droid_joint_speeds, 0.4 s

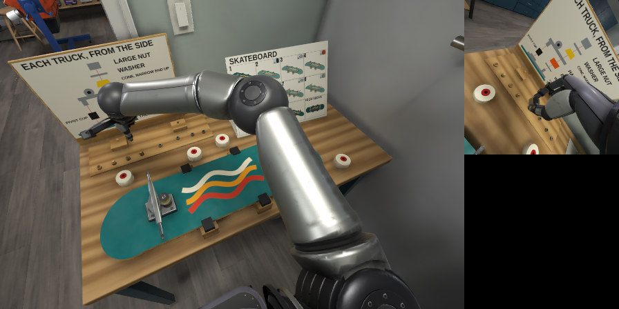R joints 110 9 63 70 -94 -51 57, 628 61 191, 0 0 -100, 99 17 0, 5, tips 15 26 104, 17 50 106, 5 38 53, -8 36 47. Torso joints 789. Base. Head -25 52. Camera 120 -32 635, 56 -26 -79, -42 -91 0

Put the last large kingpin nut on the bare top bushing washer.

[0.21, 0.24, -0.24, 0.54, 0.20, 0.47, -0.48, 1.00, 0.005, 0.000, 0.000, 0.001, -0.003, -0.001, 0.000, 0.000, 0.000, 0.000, 0.000, 0.000, 0.001, 0.000, 0.000, 0.000, 0.00, 0.00]
